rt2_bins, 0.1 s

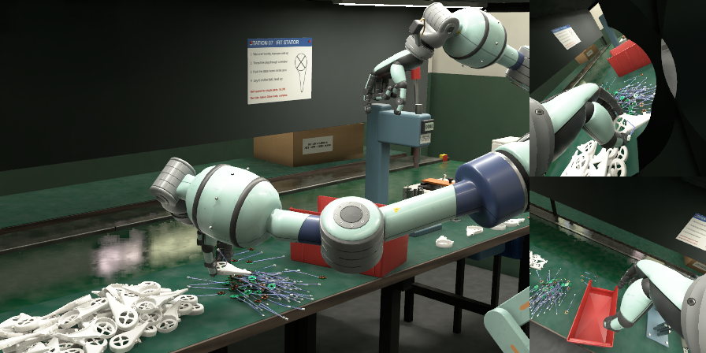R 522 61 354, -6 27 -96, 100 3 -6, 42, tips 15 7 124, 15 85 125, 6 44 74, -10 40 66. L 533 520 98, -1 -15 -99, -50 86 -12, 33, tips 15 -20 124, 24 -69 125, 7 -68 125, -10 -42 56. Camera -509 1371 539, 72 -67 -20, -68 -73 0

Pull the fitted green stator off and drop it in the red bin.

0 132 132 126 137 129 129 182 128 131 128 128 125 128 128 128 128 128 128 128 130 122 133 114 130 133 205 128 128 128 128 128 128 128 128 128 128 128 128
